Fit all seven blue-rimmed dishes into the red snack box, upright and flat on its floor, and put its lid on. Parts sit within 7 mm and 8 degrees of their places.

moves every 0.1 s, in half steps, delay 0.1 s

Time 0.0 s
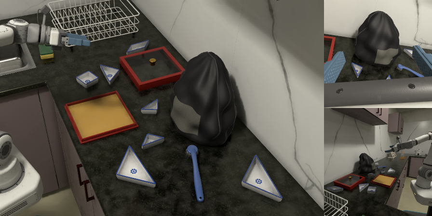C542 R439697553595524519527462412110e353662457

hold
B502500495
B506500481
R502500501 B512500460
R504502500 B516499439
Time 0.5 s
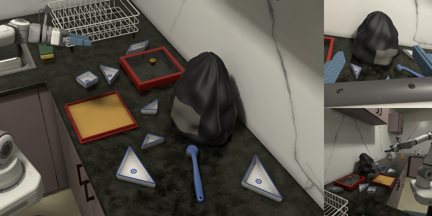C542 R444697552596524517525462411110e355662458

B519500424
R501500498 B520499416
B519499416
B514500424
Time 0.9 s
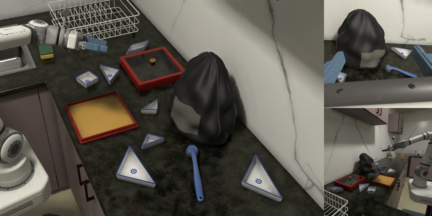C542 R462697542597524502512462408110e360662463

B508500441
hold
R500500500
hold
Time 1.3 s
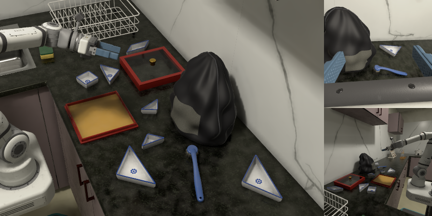C542 R468697534597524494503462408110e360662464

R498500504
hold
hold
hold
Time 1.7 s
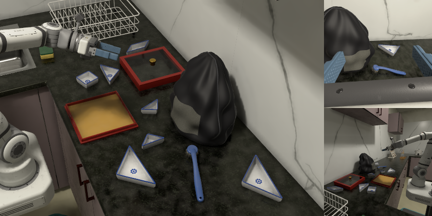C542 R469697534597524493503462408110e360662464

R507516499503502504460 B500500500
R515536497508502511460
R528566494512506520460
R539590490518508527460
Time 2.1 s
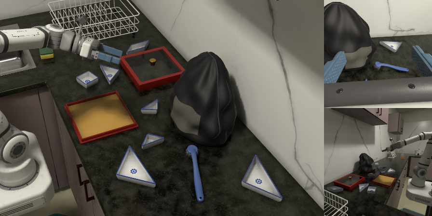C542 R472704533595531492503467406098e361661468

R547608492520510531460
R547614490521512533460
R546614490521514533460
R546612490520516532460
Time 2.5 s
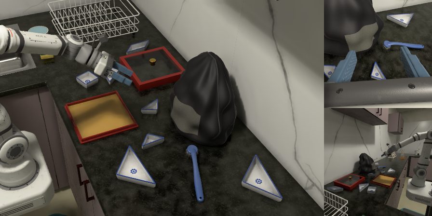C542 R483731531583556491500484401057e369659480

R544612489520516532460
R544612489517518533467
R544610489517518533500
R545610491515520532500
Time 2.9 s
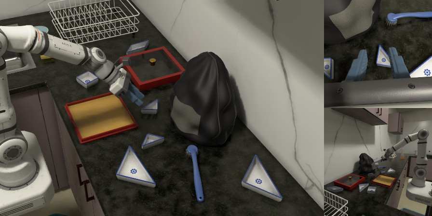C542 R491751529568573490492494401026e385660492

R543610490515520532500
R540608491513520531500
R530596493511518528500
R518580496507516522500
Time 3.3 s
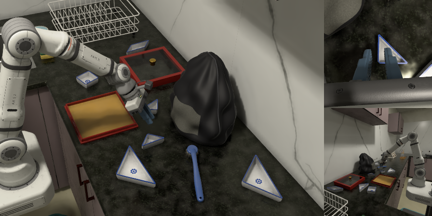C542 R500773528549587489478500402020e406665501

R506556496505512516500
R501534498504508509500
R498516499
hold
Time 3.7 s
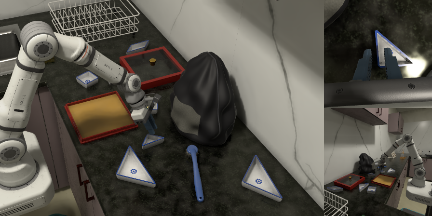C542 R500782527541591489472501404020e413668503

hold
R500498500499500502500
hold
hold
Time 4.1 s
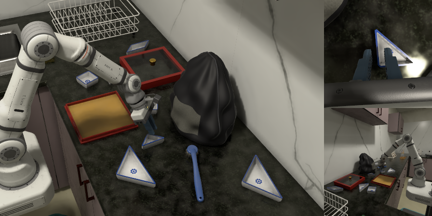C542 R500782527540591488472500404020e413668504

R502508501
R504518502
R504526502
R502526501
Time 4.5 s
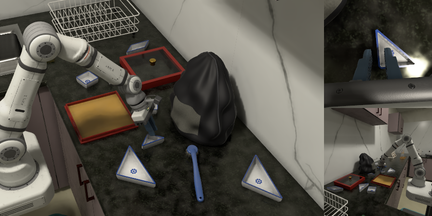C542 R501786528540591488472500404020e416670505

R500520500501498498500
R500514500
hold
hold
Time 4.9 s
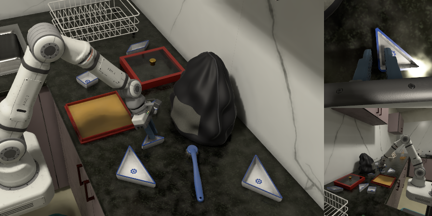C542 R501788528541591489473501404020e417671505

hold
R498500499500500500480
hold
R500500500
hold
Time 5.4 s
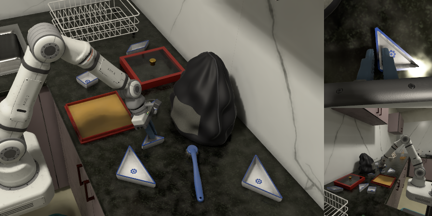C542 R501789528541591489473500404003e417671505

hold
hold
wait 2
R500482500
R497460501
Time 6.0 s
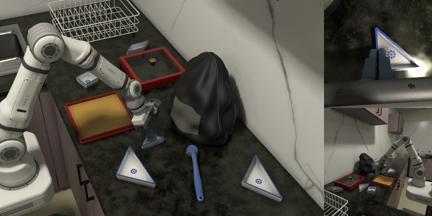C542 R501786528541591489473501404002e417670505

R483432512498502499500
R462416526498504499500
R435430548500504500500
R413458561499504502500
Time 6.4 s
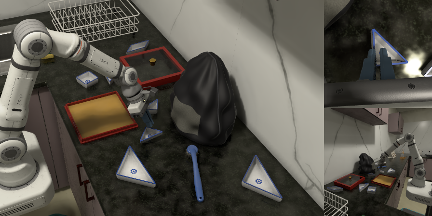C542 R494773533541590488471501404000e405665503

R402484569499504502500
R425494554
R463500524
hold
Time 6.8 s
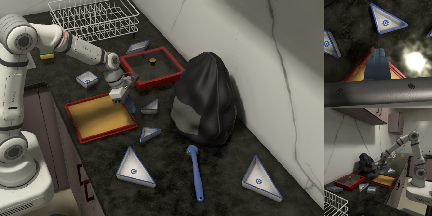C542 R479771543541590487469500405000e397663503

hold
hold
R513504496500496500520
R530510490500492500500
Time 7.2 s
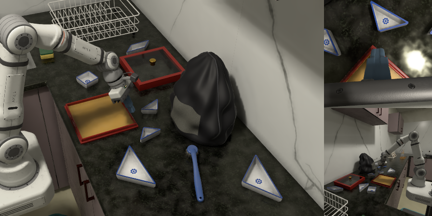C542 R480771543541590487470500405000e398663503

R554520482500486500500
R572528478500482500500
R572536478500482500500
R556538483500484500500
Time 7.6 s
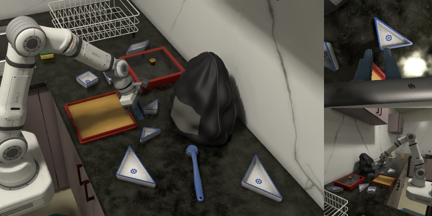C542 R494778538541591492482500402020e407666505

R531532491500488500500
R511524496501492498500
R502514501
hold
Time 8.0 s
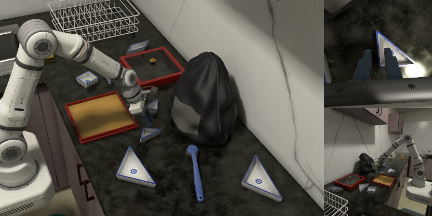C542 R497782538542590495487500401020e411668506

hold
hold
R499508497
R499518497
R500526500499500502500
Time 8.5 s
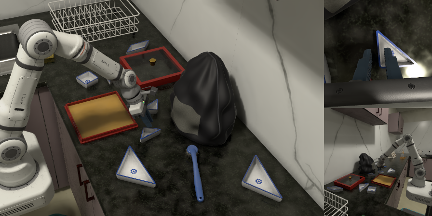C542 R497783538542590495487500401020e412669506

R500528500
R500522500
R500514500
hold
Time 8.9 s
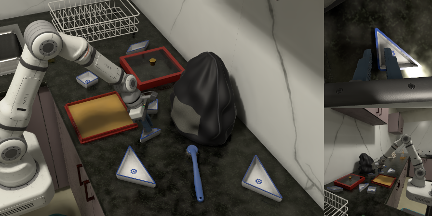C542 R497788538542591494487500401020e415670508

R500502500
hold
R500500500500500500480
R500500500
hold
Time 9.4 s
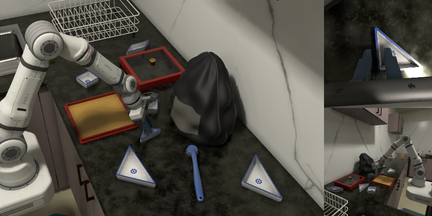C542 R497789538542591494487500401018e415670508

hold
hold
hold
hold
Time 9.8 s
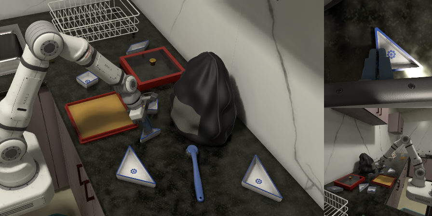C542 R497789538542591494487500401002e415670508

hold
R500484500
R497466501
R489438504500504500500
R475422510500510500500
R448430523500512500500
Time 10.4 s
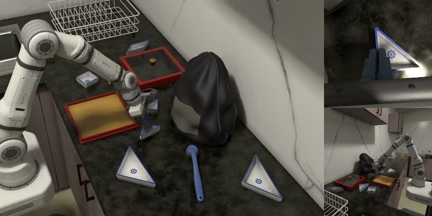C542 R495778539542591493484500401002e408667505

R424452535500514500500
R409478542500516500500
R409494542499516502500
R421514536499514502500
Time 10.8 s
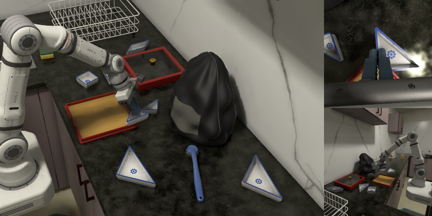C542 R477771546541591489473500404002e397663504

R439526527500510500500
R466532514500508500500
R487526504
R500514500
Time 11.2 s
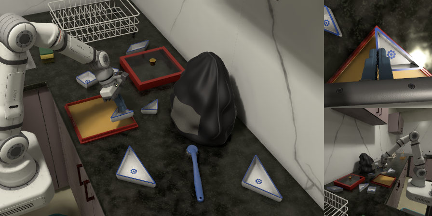C542 R469776550540591486468500405002e396664507

R500504500
hold
hold
R500504500
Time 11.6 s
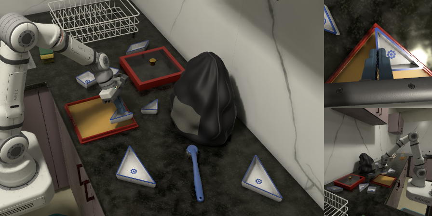C542 R469778550540591486468500405002e397664508

R501508498500502500500
R501514498
R500518500
R500522500502500501500
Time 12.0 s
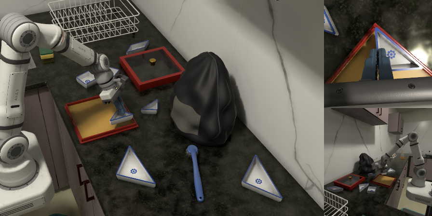C542 R469780550540591486467500406002e398665509

R500522500
R500520500
R498518499
R498516499
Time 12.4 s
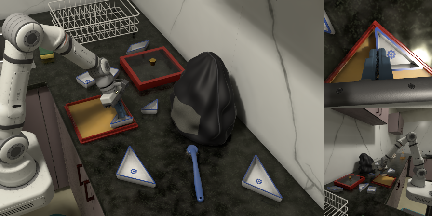C542 R469785550539591487467500406002e400666511

R500512500
R500508500
R500506500
hold
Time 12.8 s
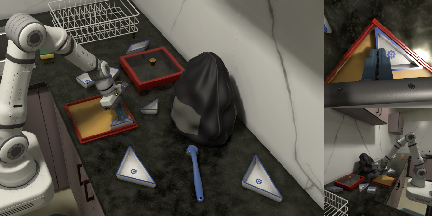C542 R469787550539591487467501406002e401666512

hold
R500502500500500500518
hold
hold
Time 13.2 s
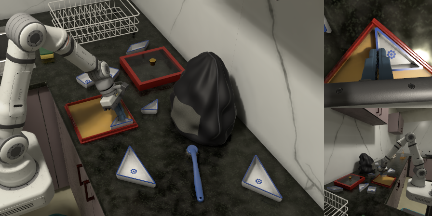C542 R469787550540591487467501406004e401666512

hold
hold
hold
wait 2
R501482498
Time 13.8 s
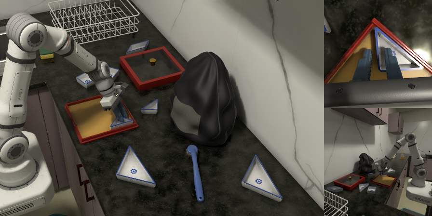C542 R469787550540591487467501406020e401666512

R503462495
R517438475498502499500
R535428448497502496500
R555442422497504496500
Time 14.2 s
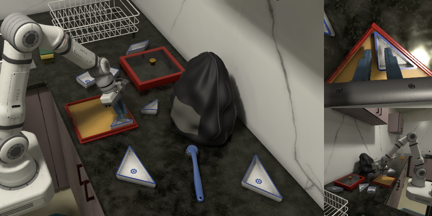C542 R471778547540591486466500406020e397663505

R565466403497504496500
R573486396496504494500
R575494392496504494500
R574498394496504494500
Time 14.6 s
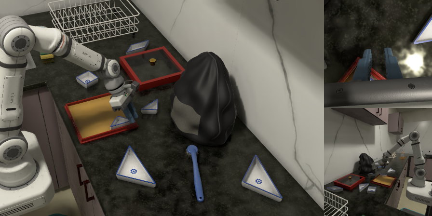C542 R485772527543589483464500407020e398662498

R576500395496504494500
R579502397496504494500
R583502398496504494500
R591500405496504494500
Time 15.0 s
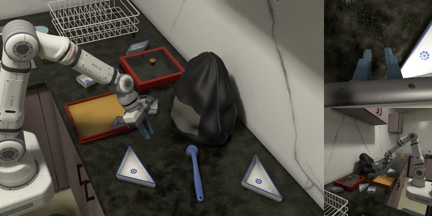C542 R501772505545587480461499408020e406664494

R596500412496504494500
R605500421496504494500
R611502431496502494500
R617502441496502494500
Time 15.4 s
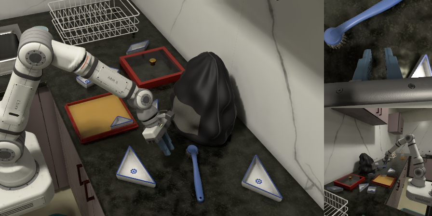C542 R524771486548585477458499409020e420670490

R620502449497504492500
R625500458497504492500
R626500463496504494500
R630502469496502494500
